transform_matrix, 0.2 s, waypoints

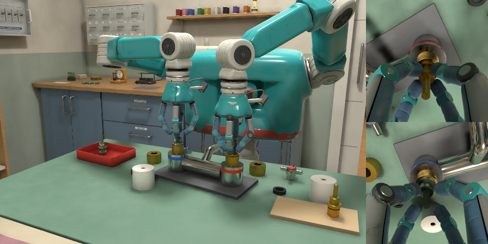R 476 -86 121, 0 0 -100, 97 24 0, 26, tips 0 -19 123, 21 0 123, 0 21 123, -20 0 124. L 515 67 103, 1 0 -100, -4 100 0, 17, tips 0 16 123, 16 0 123, 0 -14 124, -14 0 124. Base. Camera 1262 229 338, -91 -35 -23, -36 93 0
right matrix: -0.245 0.970 -0.001 0.476 0.970 0.245 -0.002 -0.086 -0.002 -0.001 -1.000 0.121; gripper: 0.026; thumb: 0.000 -0.019 0.123; index: 0.021 0.000 0.123; middle: 0.000 0.021 0.123; ring: -0.020 0.000 0.124
left matrix: -0.999 -0.036 0.005 0.515 -0.036 0.999 0.002 0.067 -0.005 0.002 -1.000 0.103; gripper: 0.017; thumb: 0.000 0.016 0.123; index: 0.016 0.000 0.123; middle: 0.000 -0.014 0.124; ring: -0.014 0.000 0.124
base: 0.000 0.000 0.000

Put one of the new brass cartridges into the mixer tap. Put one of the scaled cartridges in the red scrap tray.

right matrix: -0.245 0.970 0.000 0.475 0.970 0.245 -0.001 -0.086 -0.001 0.000 -1.000 0.103; gripper: 0.016; thumb: 0.000 -0.013 0.123; index: 0.016 0.000 0.123; middle: 0.000 0.015 0.123; ring: -0.014 0.000 0.124
left matrix: -0.999 -0.037 0.007 0.515 -0.037 0.999 0.001 0.068 -0.008 0.001 -1.000 0.125; gripper: 0.027; thumb: 0.000 0.024 0.123; index: 0.023 0.000 0.123; middle: 0.000 -0.022 0.123; ring: -0.022 0.000 0.123
